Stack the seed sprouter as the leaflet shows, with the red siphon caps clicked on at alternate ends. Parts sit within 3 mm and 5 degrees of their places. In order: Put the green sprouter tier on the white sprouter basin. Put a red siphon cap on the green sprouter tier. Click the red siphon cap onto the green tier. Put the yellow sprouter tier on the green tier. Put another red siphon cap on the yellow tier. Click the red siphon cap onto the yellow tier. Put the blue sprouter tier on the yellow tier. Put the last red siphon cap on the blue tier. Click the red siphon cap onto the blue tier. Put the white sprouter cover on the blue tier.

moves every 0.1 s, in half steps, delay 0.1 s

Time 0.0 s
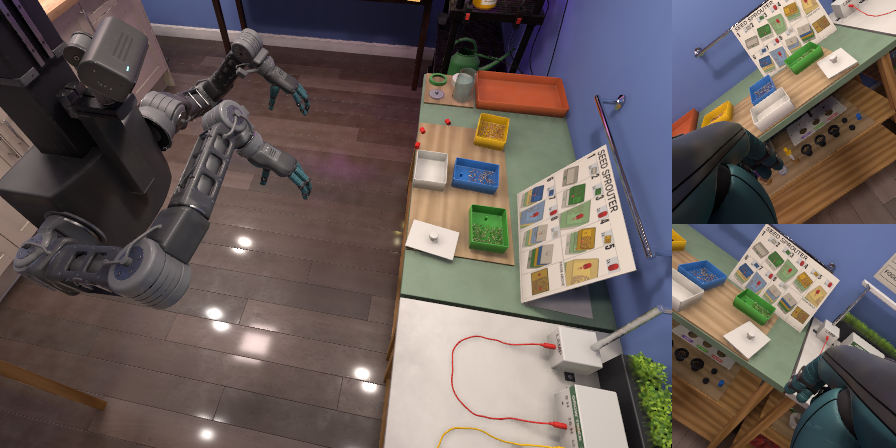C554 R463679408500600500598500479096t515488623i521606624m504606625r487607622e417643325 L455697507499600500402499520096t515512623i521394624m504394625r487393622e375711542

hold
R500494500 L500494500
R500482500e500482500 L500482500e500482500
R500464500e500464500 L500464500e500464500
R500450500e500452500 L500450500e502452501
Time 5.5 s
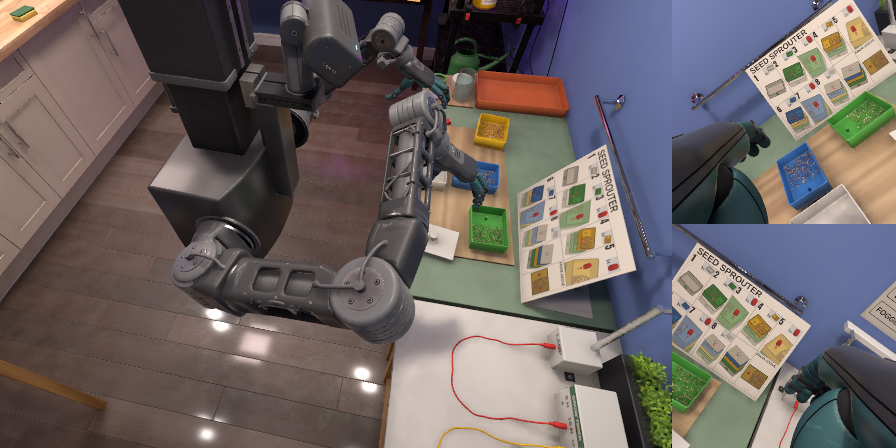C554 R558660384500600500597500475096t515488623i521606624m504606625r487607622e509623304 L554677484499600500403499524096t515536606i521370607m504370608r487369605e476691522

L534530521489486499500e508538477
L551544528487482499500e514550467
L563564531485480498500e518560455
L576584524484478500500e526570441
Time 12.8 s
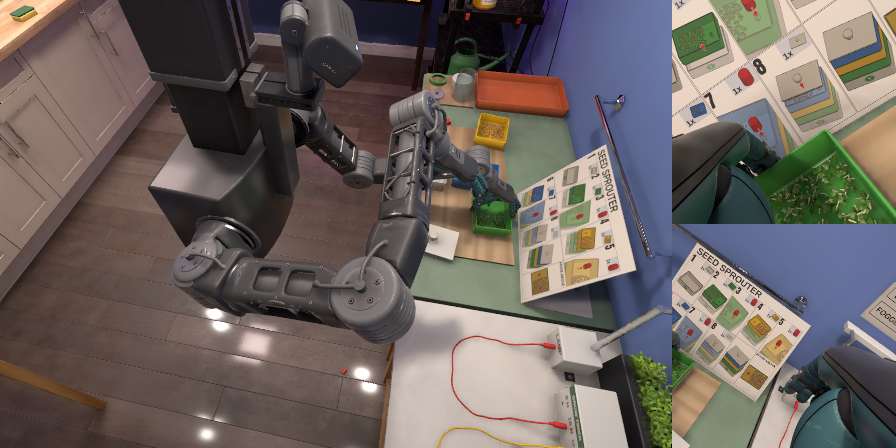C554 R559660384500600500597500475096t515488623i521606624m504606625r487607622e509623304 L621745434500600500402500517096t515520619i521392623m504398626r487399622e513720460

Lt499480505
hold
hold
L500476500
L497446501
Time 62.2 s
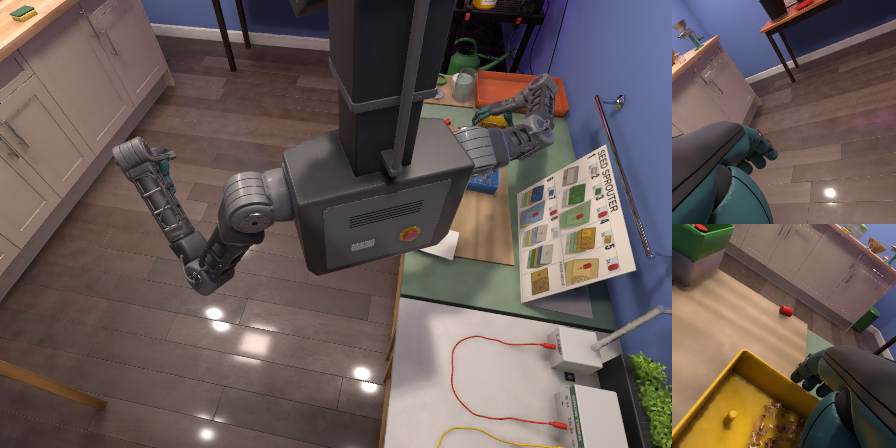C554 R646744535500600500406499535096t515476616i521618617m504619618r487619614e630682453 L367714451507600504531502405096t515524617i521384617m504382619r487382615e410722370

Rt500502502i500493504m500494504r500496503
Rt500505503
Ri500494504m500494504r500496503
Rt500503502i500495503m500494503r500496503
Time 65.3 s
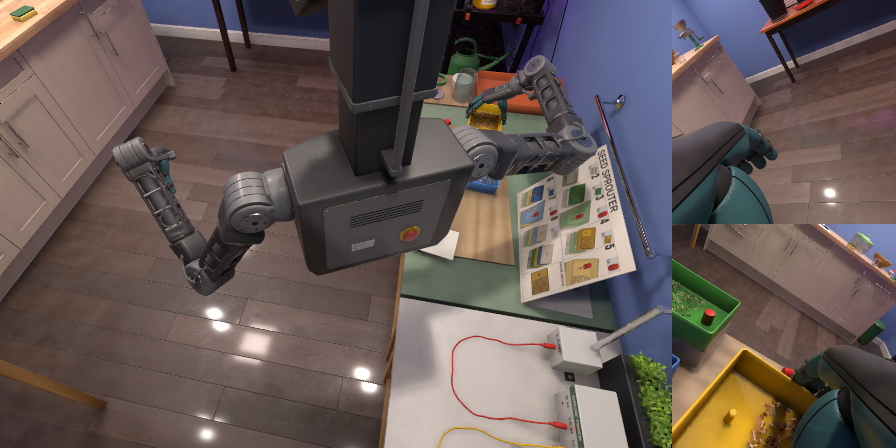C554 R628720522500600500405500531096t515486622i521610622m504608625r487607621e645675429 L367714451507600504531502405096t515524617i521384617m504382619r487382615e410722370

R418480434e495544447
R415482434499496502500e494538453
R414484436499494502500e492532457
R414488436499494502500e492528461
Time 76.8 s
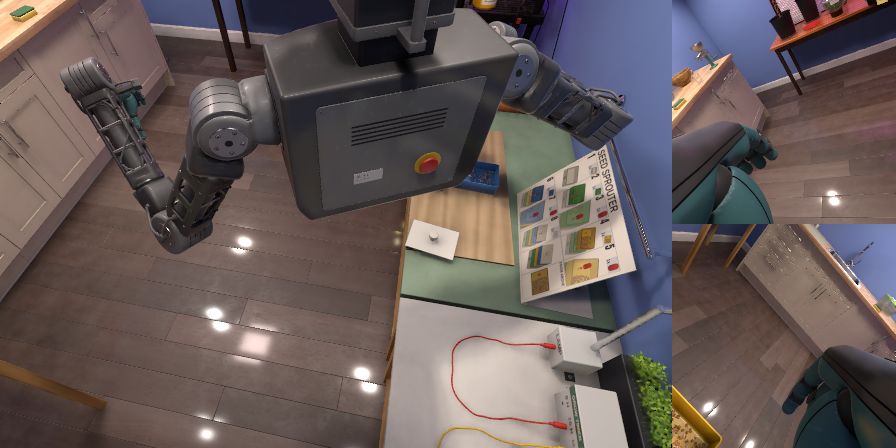C554 R580685507502598520400501506031t515516625i516581626m506544575r490540566e640640418 L367662451507600504531502405096t515524617i521384617m504382619r487382615e410670370

R505576574525488500500t500501500i500495500
R504578571525488500500i500497500
R503580568524488502500t501510498i501490498m500500498r500500499
R503584564524488502500t500503499i500495499m500500499r501500500
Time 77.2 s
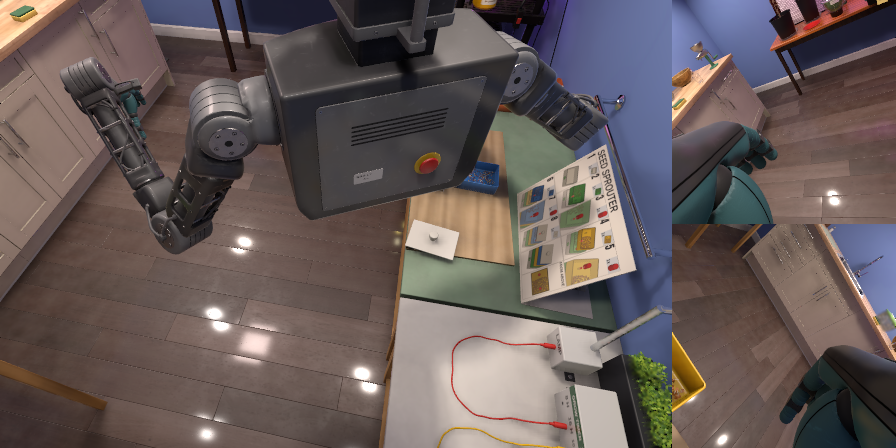C554 R581700523500593536400501498023t515521625i515573626m506544574r490540566e633648425 L367662451507600504531502405096t515524617i521384617m504382619r487382615e410670370

R503588561522488501500t500499500i500501500m500500501r500500501
R502592554522488501500t499496501m500500501r500500501
R503594548524488502500t500498501
R504600534524488502500
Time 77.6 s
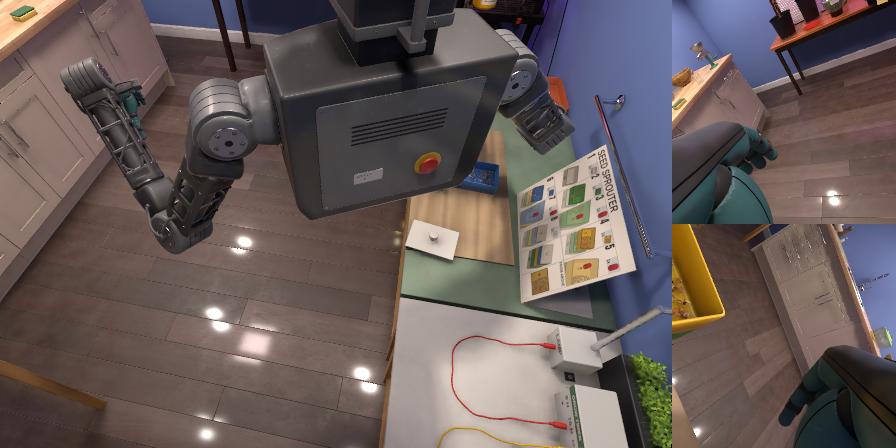C554 R582718536494587550401500489019t515523624i515570625m506544574r490540566e622657432 L367662451507600504531502405096t515524617i521384617m504382619r487382615e410670370

R503600527523488504500
R501590514520490502500
R501570507515492502500
R502540501509496500500
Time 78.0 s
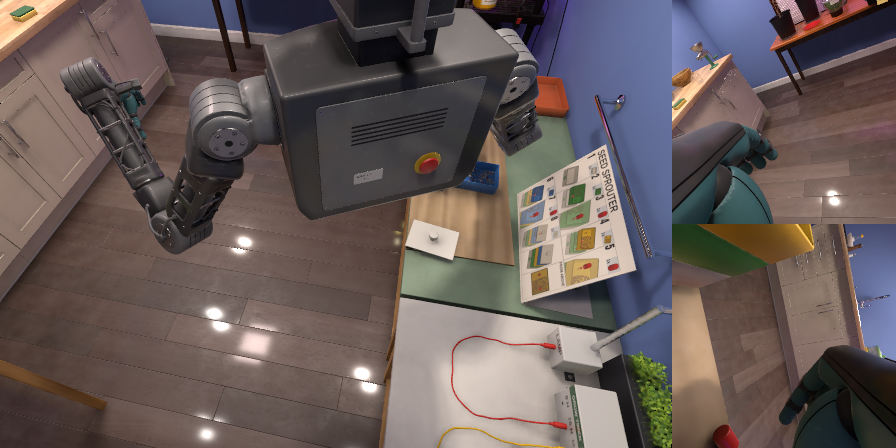C554 R582737542487578561402499480020t515523625i515571625m506544574r490540566e608664438 L367662451507600504531502405096t515524617i521384617m504382619r487382615e410670370

hold
hold
hold
hold
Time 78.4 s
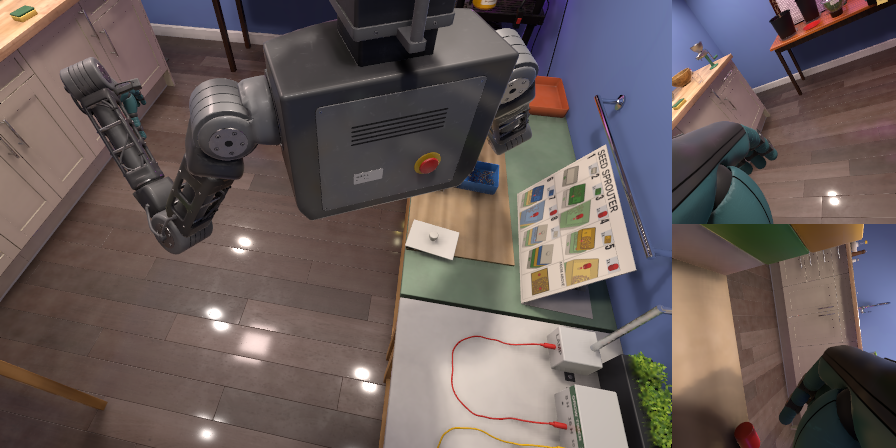C554 R582742542486575564402500479020t515523625i515571625m506544574r490540566e605665440 L367662451507600504531502405096t515524617i521384617m504382619r487382615e410670370

hold
hold
R502498501
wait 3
R501516498
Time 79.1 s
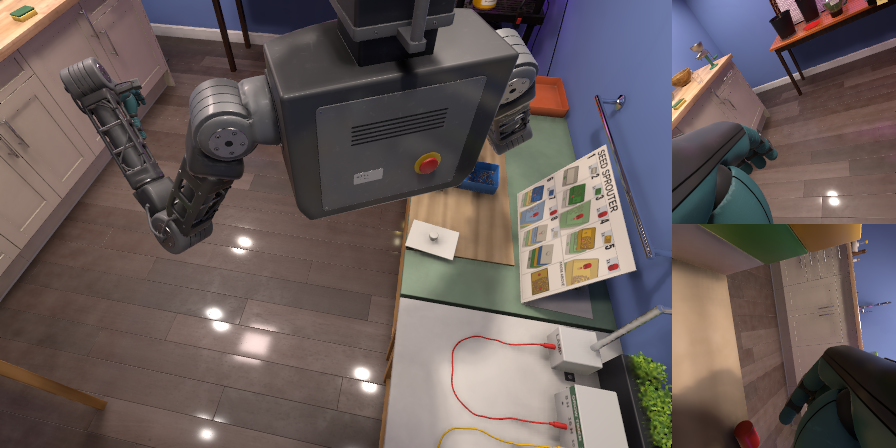C554 R583742542486575564402500479020t515523625i515571625m506544574r490540566e605665440 L367662451507600504531502405096t515524617i521384617m504382619r487382615e410670370

R503530495
R501532494
R502524497
R501518498
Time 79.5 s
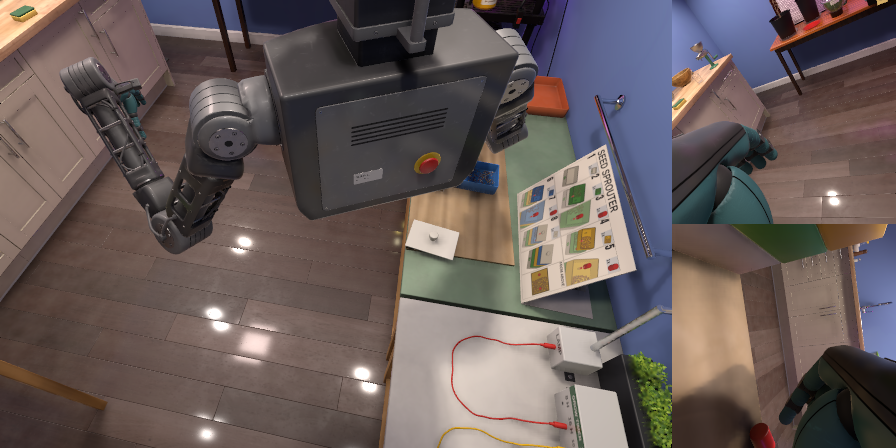C554 R583746541486575564402500479020t515523625i515571625m506544574r490540566e603665442 L367662451507600504531502405096t515524617i521384617m504382619r487382615e410670370

R500516500
R501510498
hold
hold
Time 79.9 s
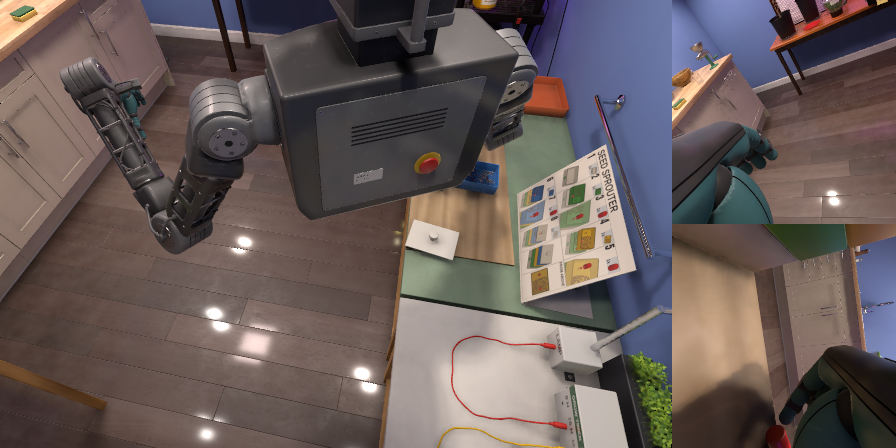C554 R583750541486575564402500479020t515523625i515571625m506544574r490540566e601665444 L367662451507600504531502405096t515524617i521384617m504382619r487382615e410670370

Rt500506500i500495500
Ri500489500
Rt500506500
Rt500505500i500495500
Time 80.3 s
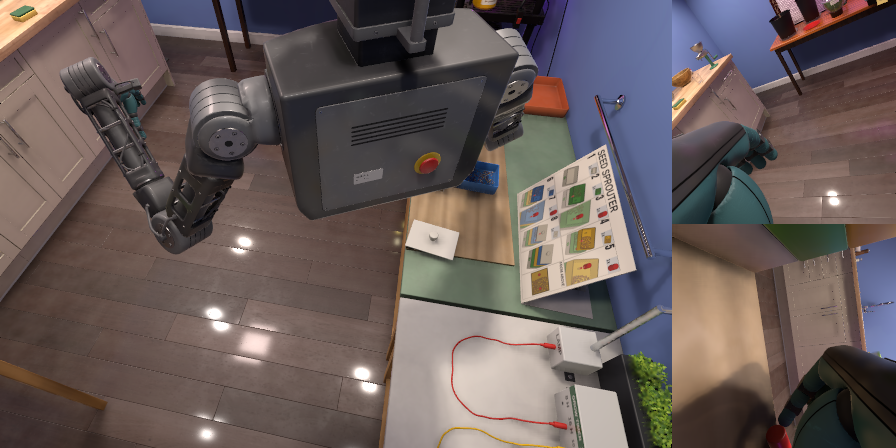C554 R583750541486575564402500479014t515527625i515567626m506543574r490540566e601665444 L367662451507600504531502405096t515524617i521384617m504382619r487382615e410670370

Rt500505500i500498500
Rt500501499i500498499
Rt500502499i501496499m500500499r500500498
Rt500502499i501495499m500500498
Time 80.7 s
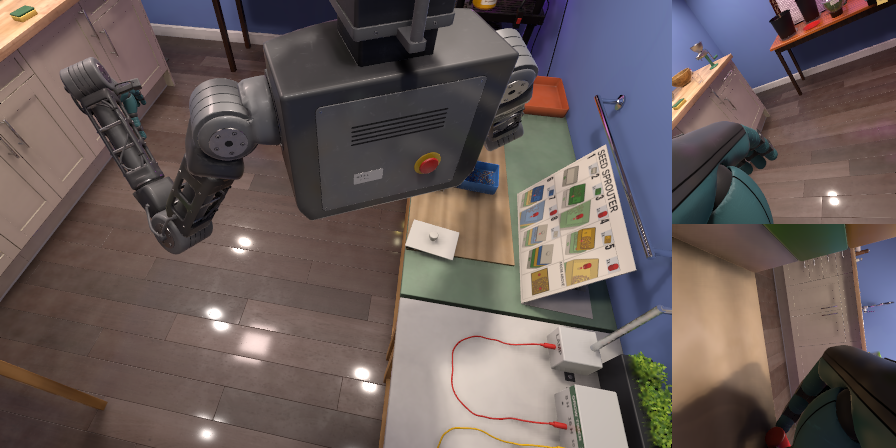C554 R583750541486575564402500479007t515531625i515561626m506543574r490540566e601665444 L367662451507600504531502405096t515524617i521384617m504382619r487382615e410670370

Rm500500497r500500497
Ri500497500r500501498
Rt500503499
R500496500m500500499
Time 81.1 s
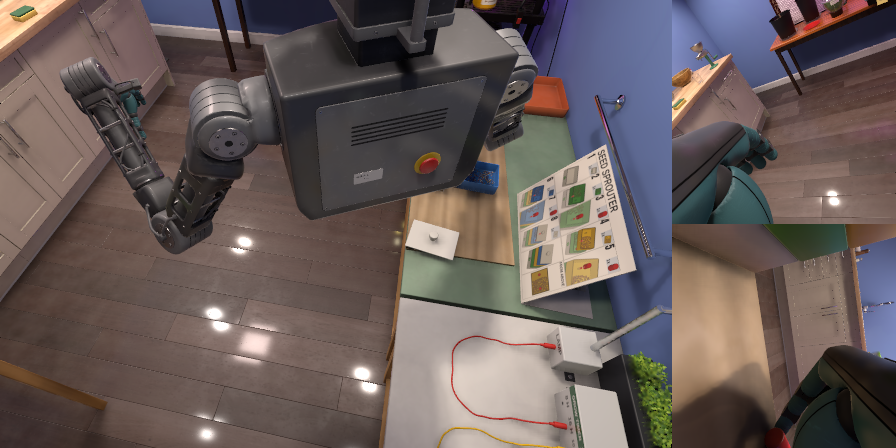C554 R583750541486575564402500479007t515530624i516560626m506544571r490540563e601665444 L367662451507600504531502405096t515524617i521384617m504382619r487382615e410670370

R502470501
R502438501497502498500
R502408497481506496500
R496392486464510494500e575464480
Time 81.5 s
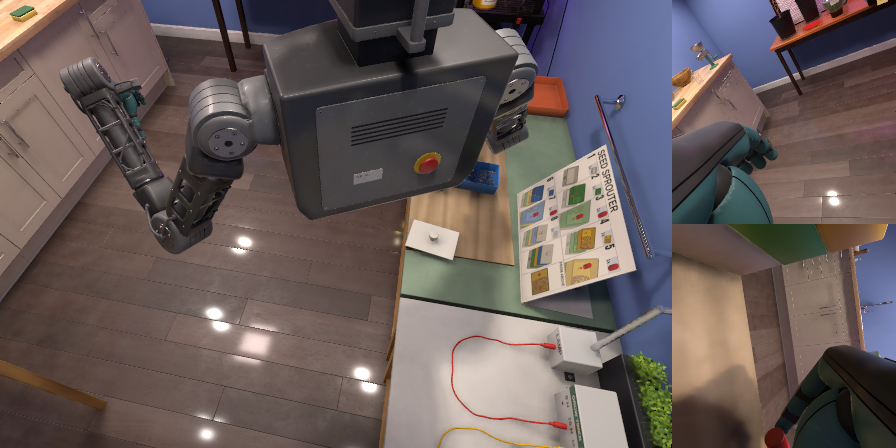C554 R583744541487576564402500479006t515531624i516560626m506544570r490541563e605665440 L367662451507600504531502405096t515524617i521384617m504382619r487382615e410670370

R492392468449514492500
R491402447440518492500
R489422425435520494500
R490436415435520494500
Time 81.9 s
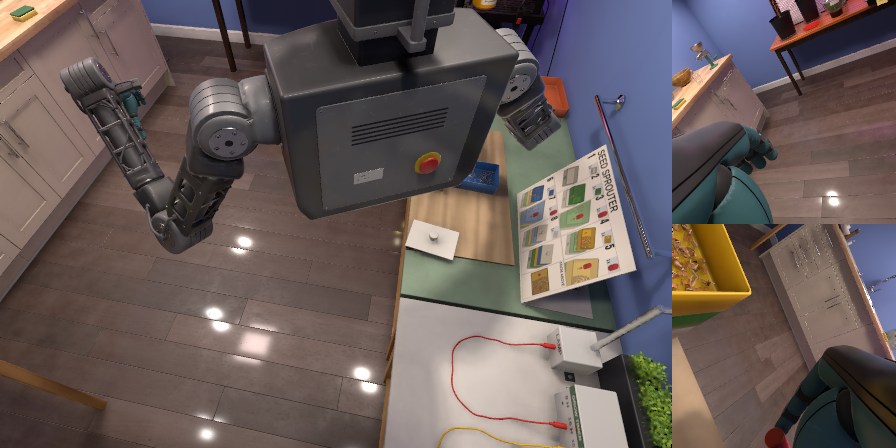C554 R582723534496592538401501488006t515531624i516560626m506544570r490541563e620657437 L367662451507600504531502405096t515524617i521384617m504382619r487382615e410670370

R492452404434518495500
R492464399433518497500
R492476395433520501500
R492488395433520501500
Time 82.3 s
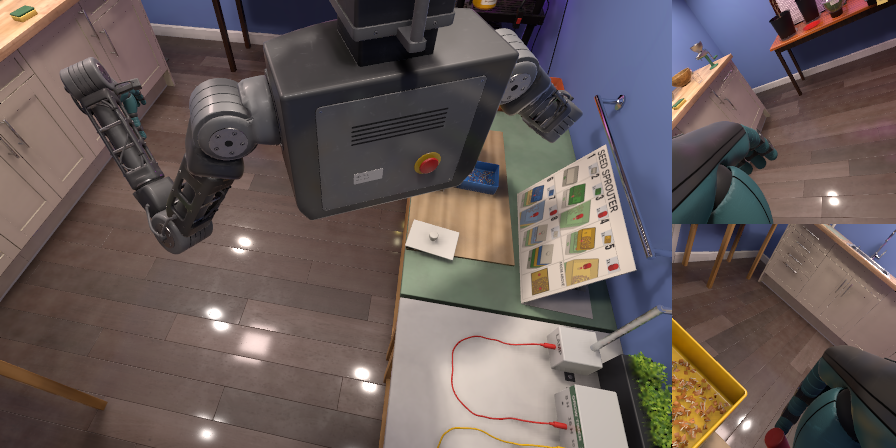C554 R581713514503600494400503502006t515531624i516560626m506544570r490541563e627650436 L367662451507600504531502405096t515524617i521384617m504382619r487382615e410670370

R494500391432518503500
R493508393434518504500
R493522398437518506500
R493534409443516507500
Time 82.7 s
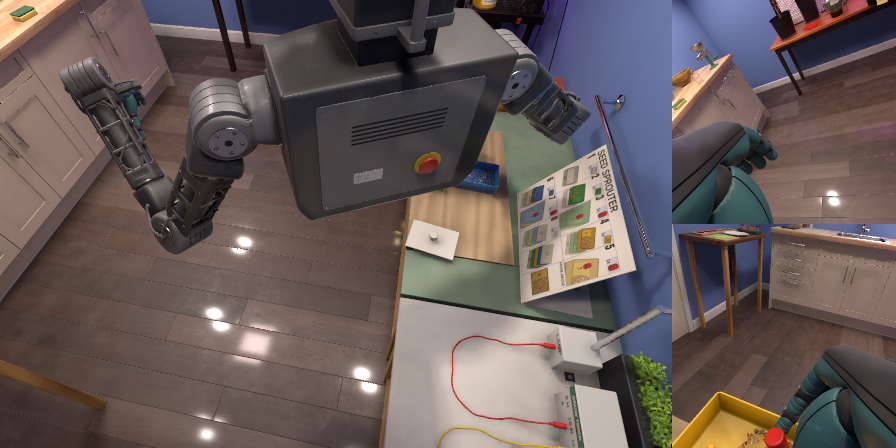C554 R579711491498587451401505514006t515531624i516560626m506544570r490541563e630650432 L367662451507600504531502405096t515524617i521384617m504382619r487382615e410670370

R495544440457510508500
R497546469472506505500
R498532492
hold
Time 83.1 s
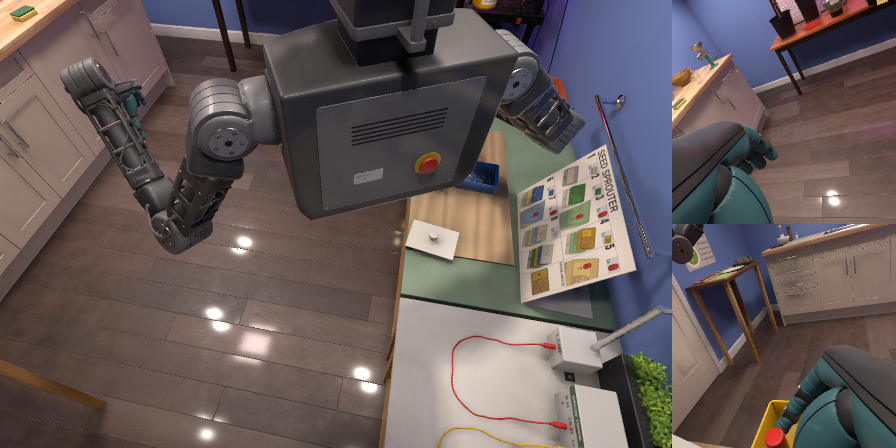C554 R578718476489567427402506520006t515531624i516560626m506544570r490541563e626654429 L367662451507600504531502405096t515524617i521384617m504382619r487382615e410670370

R502502501500500500500
hold
R500500500
hold
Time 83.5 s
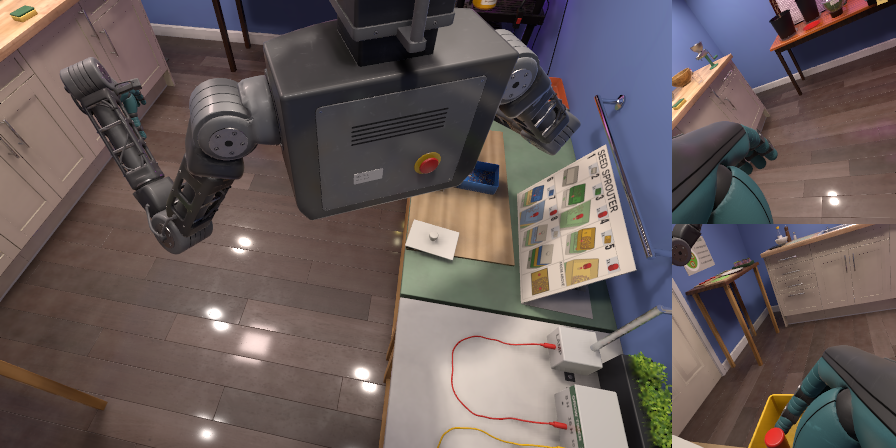C554 R578720476488566426402506521006t515531624i516560626m506544570r490541563e625655430 L367662451507600504531502405096t515524617i521384617m504382619r487382615e410670370

R499504502
R497510501503500499500
R497512501
R500512500
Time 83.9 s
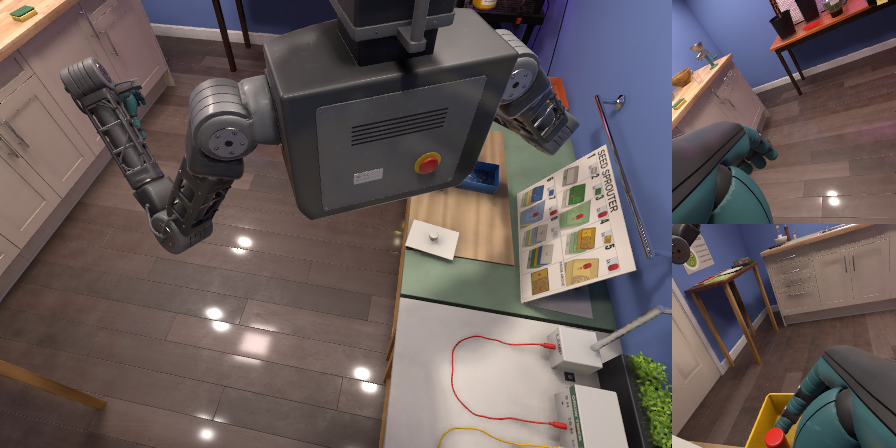C554 R577721476489567426402506521006t515531624i516560626m506544570r490541563e625656430 L367662451507600504531502405096t515524617i521384617m504382619r487382615e410670370

R502512501
R500514500
R498516499
R500516500
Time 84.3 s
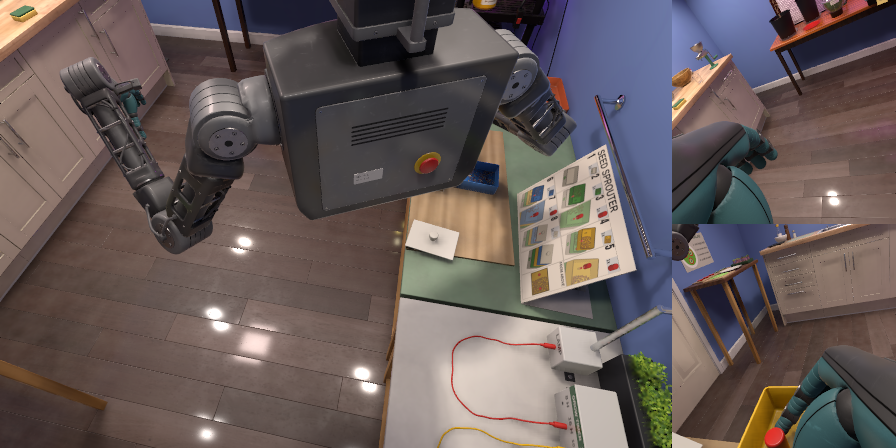C554 R577724476489567426402506521006t515531624i516560626m506544570r490541563e624656430 L367662451507600504531502405096t515524617i521384617m504382619r487382615e410670370

R499510502
hold
R500500500
hold
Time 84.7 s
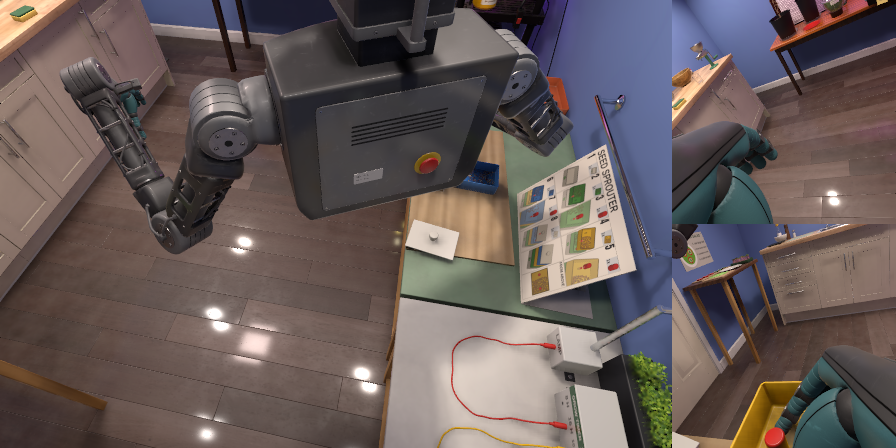C554 R577726476489567426402506521006t515531624i516560626m506544570r490541563e623657431 L367662451507600504531502405096t515524617i521384617m504382619r487382615e410670370

Rt501502500
R500502500t500501500i500499500
Rt500499500i500501500
Rt500497500i500503500
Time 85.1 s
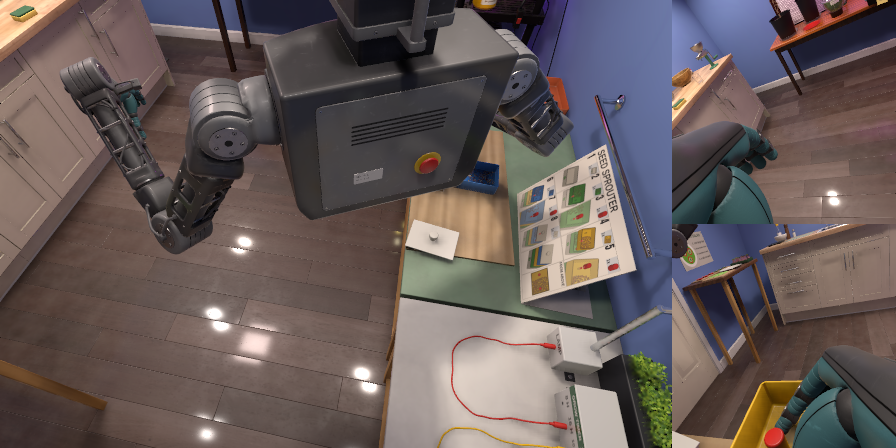C554 R577726476489567426402506521007t515530624i516560626m506544570r490541563e623657430 L367662451507600504531502405096t515524617i521384617m504382619r487382615e410670370

R500498500t500495500i500505500
Rt500493500i499509499m500500502r500500501
R502494501t500497500i499506499r500499502
R500482500507500499500t500500501m500500502r500499503
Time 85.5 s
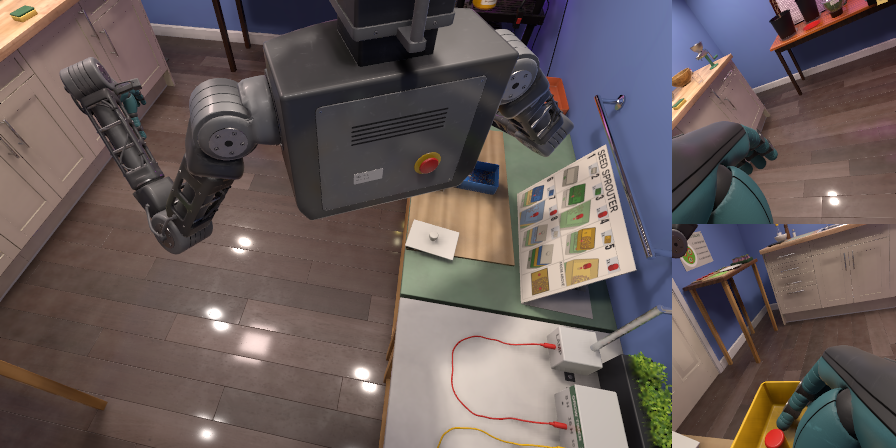C554 R577726476489567426402506521016t515524624i515567625m506544571r490541563e623657430 L367662451507600504531502405096t515524617i521384617m504382619r487382615e410670370

R501468498517500498500t500502500i500499500m500500502
R500464496534500496500t500504500i500497500m500500501r500501500e554460457
R499468493550500493500t500505500m500500501r500500501
R495470488559500492500t500503500i500499500r500500501
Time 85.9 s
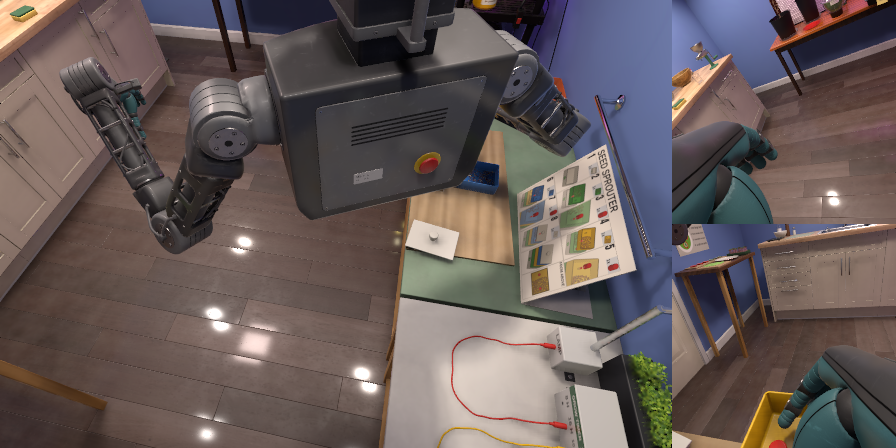C554 R577720476491578439402505521013t515527624i515567625m506543573r490541565e629653426 L367662451507600504531502405096t515524617i521384617m504382619r487382615e410670370

R492474489559500492500t500503500i500499500m500500499r500500499
R488476489559500492500m500500501r500500499
R487480490559498492500t500503499i500498500m500500499r500500499
R485486489552498492500i500499500m500500501r500500501
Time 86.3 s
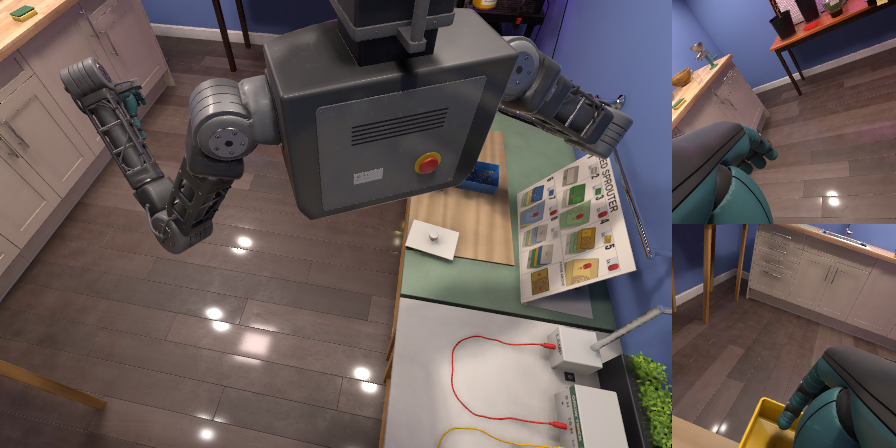C554 R575716476497597476402502522009t515530624i515566625m507543573r490540565e640642412 L367662451507600504531502405096t515524617i521384617m504382619r487382615e410670370

R486492492540498495500t500503499i500498499m500500499r500500499
R490496497523500497500t500499500i500499500m500500501r500500501
Rt500501500i500499500m500500499r500500499
Ri500499500m500500498r500500499
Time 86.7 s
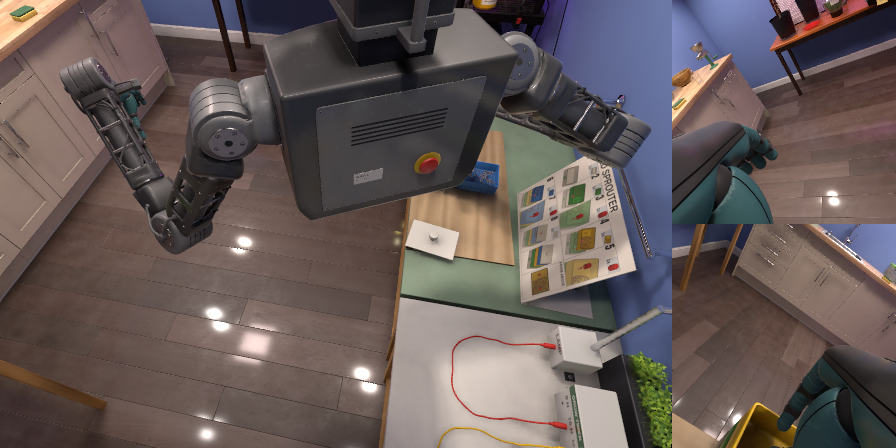C554 R573715475500600500402500521007t515532624i515564625m507543573r490540565e642639401 L367662451507600504531502405096t515524617i521384617m504382619r487382615e410670370

Rt500501500r500500498
R500502500r500500498
R500512500m500500499
R501524498
R501532498
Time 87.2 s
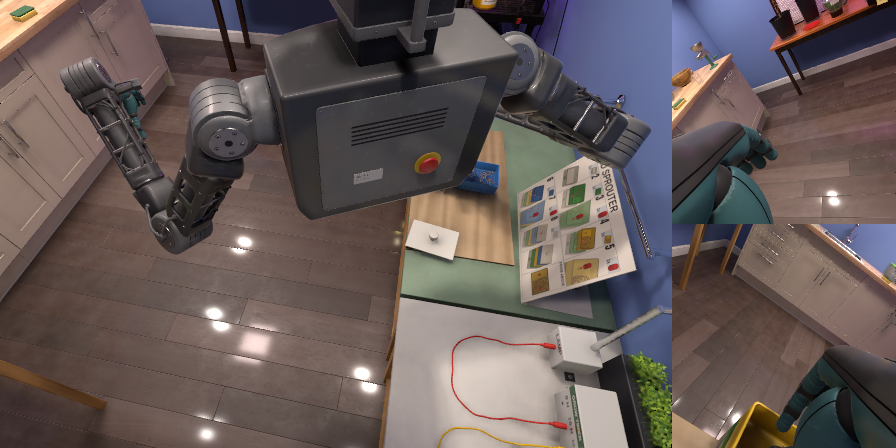C554 R573715475500600500402500521005t515533624i516563625m507543571r490540563e642639401 L367662451507600504531502405096t515524617i521384617m504382619r487382615e410670370

R501532498i500501500m500500503r500500503
R500526500i499500500m500500502r500500502
R501522498i500499500m499500500r500501500
R502518501i500499500r500500498
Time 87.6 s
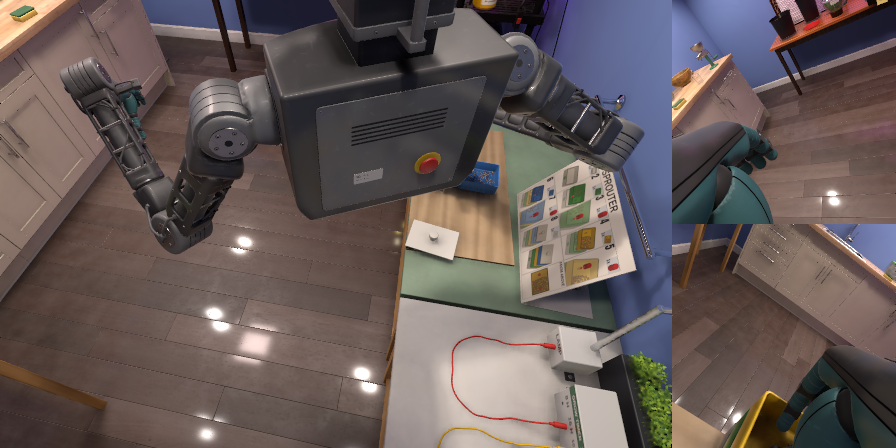C554 R574722475500600500402500521006t515533624i516563625m507543573r490540565e640642401 L367662451507600504531502405096t515524617i521384617m504382619r487382615e410670370

R503522499m500500498r500500498
hold
R500516496
R497502494t497499501
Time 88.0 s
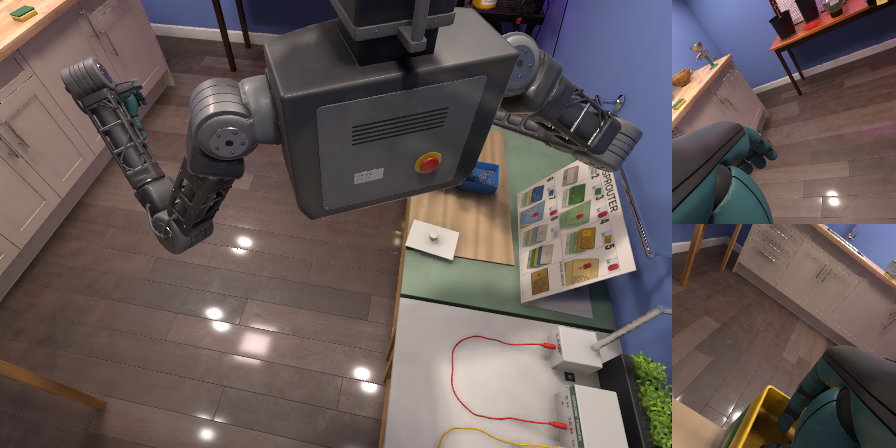C554 R574722476501600500402501521003t518535623i516562625m506543571r490541563e640642402 L367662451507600504531502405096t515524617i521384617m504382619r487382615e410670370

R496484495
R497462498
R500450504
R502466501t500501500
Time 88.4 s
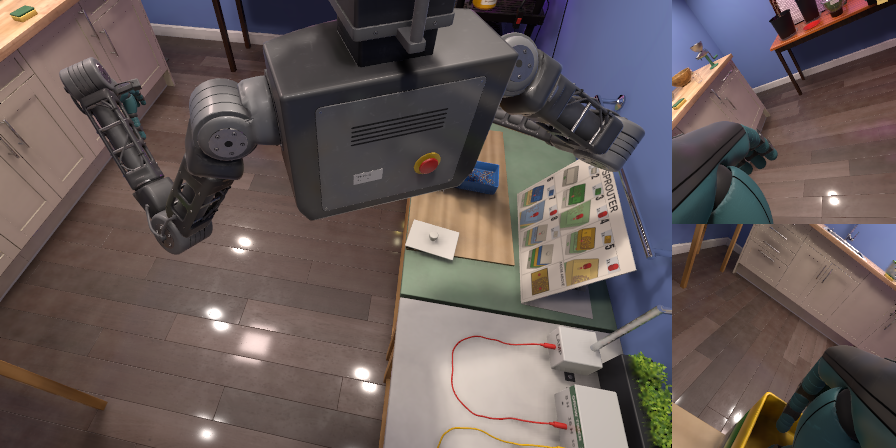C554 R573719475501600500402501521004t515534624i516562625m507543571r490541563e641641401 L367662451507600504531502405096t515524617i521384617m504382619r487382615e410670370

R500486500t499500500i500501500m500500503r500500503
R498498499t500501500i500499500m500500502r500500502
Rm499500500r500500501
Ri500499500m500500498r500500498
